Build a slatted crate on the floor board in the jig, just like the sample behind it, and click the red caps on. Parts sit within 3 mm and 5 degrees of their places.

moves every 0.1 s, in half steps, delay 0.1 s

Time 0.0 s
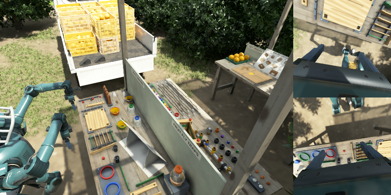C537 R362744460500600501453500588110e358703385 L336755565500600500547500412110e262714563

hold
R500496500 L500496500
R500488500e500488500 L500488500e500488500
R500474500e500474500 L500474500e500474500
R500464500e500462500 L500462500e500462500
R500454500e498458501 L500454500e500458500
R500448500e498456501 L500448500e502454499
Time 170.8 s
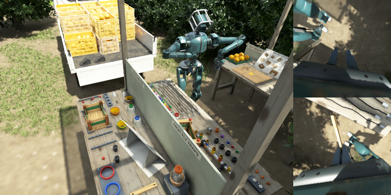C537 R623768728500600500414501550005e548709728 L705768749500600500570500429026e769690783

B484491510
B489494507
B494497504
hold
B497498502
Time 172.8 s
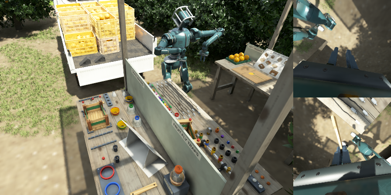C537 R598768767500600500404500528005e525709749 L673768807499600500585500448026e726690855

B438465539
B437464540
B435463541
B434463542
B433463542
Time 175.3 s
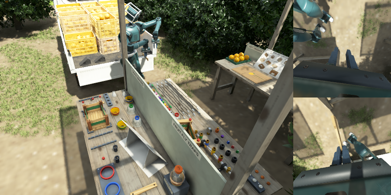C537 R492767833501600500407501463005e446709773 L526768910500600499599500511026e539690981

B483492510
B488494507
B493496504
B497498502
B497497501
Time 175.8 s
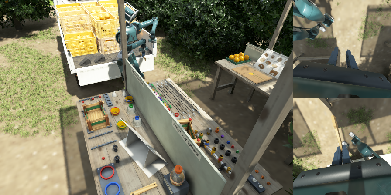C537 R485767834501600500408501460005e441709773 L517768912500600499599500515026e527690983

B494493500
B489488500
B484484500
B480479500
B477475500
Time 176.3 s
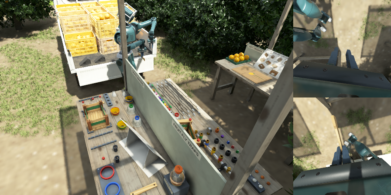C537 R480768832500600500408500460005e436709770 L511768910500600500599500515026e521690981

B473472500
B470469500
B468466500
B467464500
B465462500
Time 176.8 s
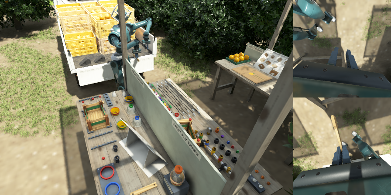C537 R461767823500600500408500460005e417709761 L492768901500600499599500515026e502690972

B464461500
B463461501
B464462501
B465462500
B466463500
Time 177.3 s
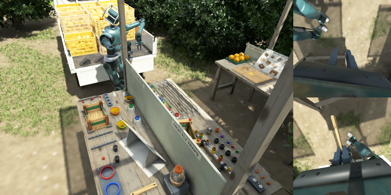C537 R438768812501600500408501460005e392709750 L470768890500600500599500515026e477690961

B467465500
B470468500
B473471500
B476474500
B479478500
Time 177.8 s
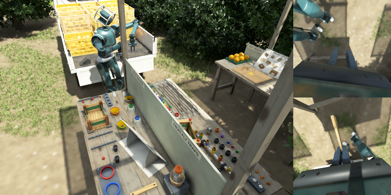C537 R414767801501600500408501460005e370709739 L445768879500600500599500515026e455690950

B483482500
B488487500
B492491500
hold
B499498500
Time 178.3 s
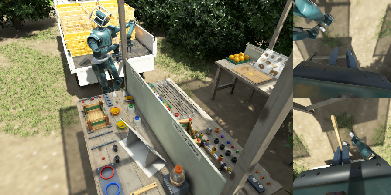C537 R403768795501600500408501460005e359709734 L434768874500600500599500515026e444690945

B500496500
B499492501
B499488501
B498484500
B498481500
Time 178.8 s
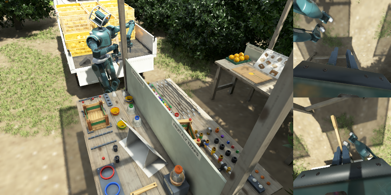C537 R402768793500600500408500460005e358709731 L433768871500600500599500515026e443690942

B498478501
B498475501
B497472501
B497469501
B497467501
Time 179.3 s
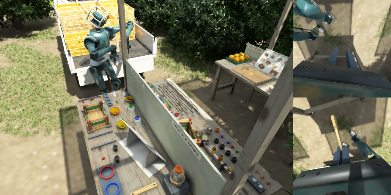C537 R397768782500600500409500460005e353709721 L428768861500600500599500515026e437690932

B497465501
B497463501
B497462501
B496461501
B496460501
